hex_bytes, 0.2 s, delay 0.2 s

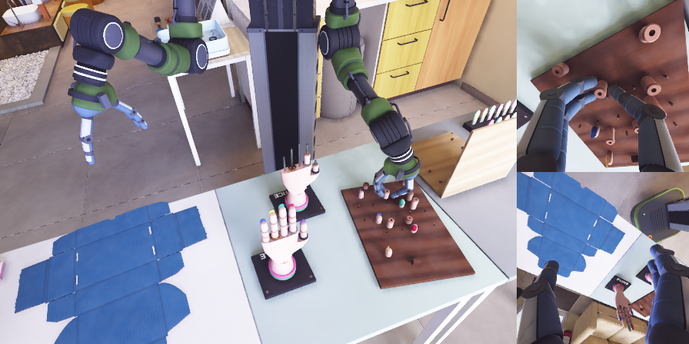R -377 439 576, 0 100 1, 57 0 82, 126, tips 0 -75 146, 12 74 147, -12 74 147. L 321 755 627, -11 99 5, 90 12 -41, 16, tips 0 17 145, 12 -16 146, -12 -16 147. Base. Camera 792, -7 71 70, 100 10 0

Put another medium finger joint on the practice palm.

800800800800800800000800800800800800800800800800800800800800800800F5C80080F8018008248018007EA802800800800
